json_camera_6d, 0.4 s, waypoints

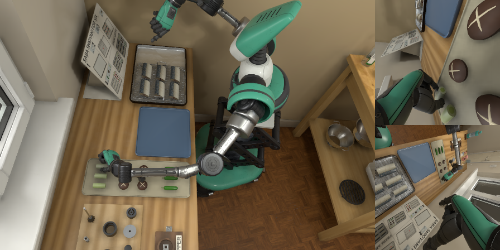R -138 -407 1160, -72 3 69, -7 99 -11, 72, tips 15 -12 123, 15 105 124, 6 43 74, -10 40 66, -21 40 59. L -369 178 1229, -74 40 55, 2 82 -58, 8, tips 15 -30 125, 15 -63 126, 7 -44 74, -10 -40 66, -22 -39 59. Base. Camera 1191, 12 -53 -84
{"right": {"position": [-0.138, -0.407, 1.160], "rotation": [0.690, 0.127, 0.712, -0.065, 0.991, -0.113], "gripper": 0.072, "thumb": [0.015, -0.012, 0.123], "index": [0.015, 0.105, 0.124], "middle": [0.006, 0.043, 0.074], "ring": [-0.010, 0.040, 0.066], "little": [-0.021, 0.040, 0.059]}, "left": {"position": [-0.369, 0.178, 1.229], "rotation": [0.677, 0.413, 0.609, 0.019, 0.818, -0.575], "gripper": 0.008, "thumb": [0.015, -0.030, 0.125], "index": [0.015, -0.063, 0.126], "middle": [0.007, -0.044, 0.074], "ring": [-0.010, -0.040, 0.066], "little": [-0.022, -0.039, 0.059]}, "base": [0.000, 0.000, 0.000]}

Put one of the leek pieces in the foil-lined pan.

{"right": {"position": [-0.138, -0.408, 1.160], "rotation": [0.690, 0.127, 0.712, -0.065, 0.991, -0.113], "gripper": 0.072, "thumb": [0.015, -0.012, 0.123], "index": [0.015, 0.106, 0.123], "middle": [0.006, 0.043, 0.074], "ring": [-0.010, 0.040, 0.066], "little": [-0.021, 0.040, 0.059]}, "left": {"position": [-0.368, 0.171, 1.218], "rotation": [0.678, 0.413, 0.609, 0.019, 0.818, -0.575], "gripper": 0.001, "thumb": [0.016, -0.039, 0.122], "index": [0.016, -0.055, 0.123], "middle": [0.007, -0.044, 0.071], "ring": [-0.010, -0.040, 0.063], "little": [-0.021, -0.039, 0.056]}, "base": [0.000, 0.000, 0.000]}
